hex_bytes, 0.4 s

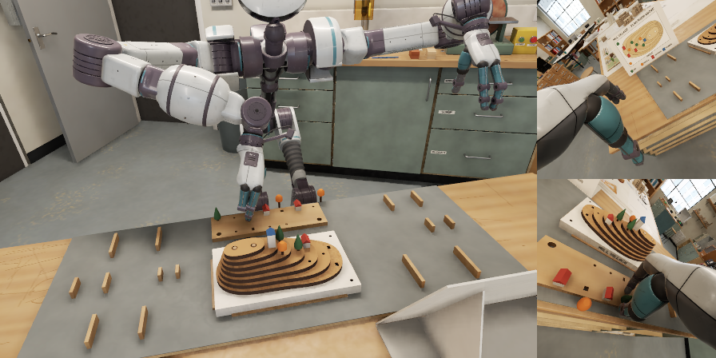R -82 570 802, -18 98 1, -10 -1 -100, 12, tips 21 37 153, 23 83 155, 9 55 93. L 543 352 990, 0 100 0, -15 0 99, 119, tips 21 14 152, 30 -130 154, 6 -130 154. Base. Camera 1393, -3 51 86, 100 6 0

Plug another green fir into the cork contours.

8008008008108057FFFEB80385480180F7B780B800800800800800800800800800000800800800800800800800800800800800800
